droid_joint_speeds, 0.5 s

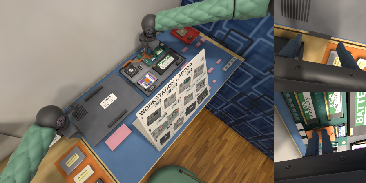R joints 84 60 -107 91 86 -67 123, 792 -470 60, 1 1 -100, -100 0 -1, 9. L joints 60 38 -76 104 66 -90 -27, 730 115 67, 0 0 -100, -100 0 0, 80. Torso joints 800. Base. Camera 401 -6 793, 31 -29 -90, -71 -70 -2

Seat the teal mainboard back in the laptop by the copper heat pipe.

[-0.01, -0.01, 0.00, -0.02, 0.00, 0.01, 0.00, 1.00, 0.00, 0.00, 0.00, 0.00, 0.00, 0.00, 0.00, 0.27, 0.000, 0.000, 0.000, 0.000]
